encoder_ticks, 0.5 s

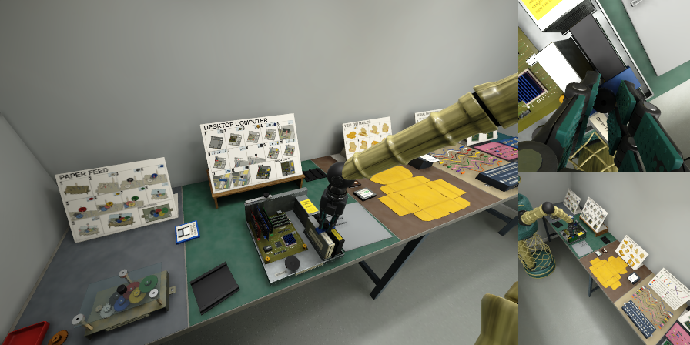R joints 147 40 6 125 -67 -41 83, 577 -362 138, -1 0 -100, -65 -76 0, 20. Torso joints 720. Base. Head -10 35. Camera 137 -17 726, 81 -14 -57, -17 -98 0
3723,2504,2119,3470,1288,1585,2989,20,720,0,0,2048,1934,2447

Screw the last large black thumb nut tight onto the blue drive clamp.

3723,2503,2120,3469,1291,1586,2994,33,721,0,0,2048,1936,2447
